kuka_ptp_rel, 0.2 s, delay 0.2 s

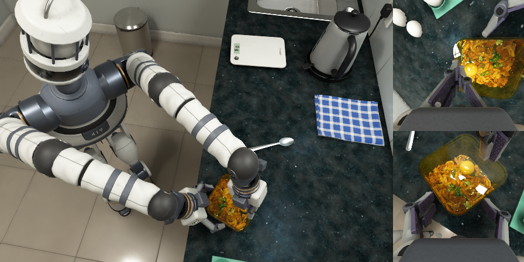R joints 137 -19 29 44 12 -52 -53, 530 161 938, 15 57 -81, 97 -26 0, 99. L joints 142 -8 -20 43 17 -70 -75, 600 235 976, 25 10 -96, -90 -35 -27, 0. Torso joints 410. Camera 693 -20 1766, -42 30 -86, 58 81 0

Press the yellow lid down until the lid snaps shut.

R: PTP_REL {A1 -0.15, A2 -0.15, A3 -0.05, A4 -0.42, A5 -0.03, A6 -0.20, A7 0.11}
L: PTP_REL {A1 -0.29, A2 0.18, A3 -0.02, A4 -0.38, A5 -0.04, A6 -0.06, A7 -0.03}
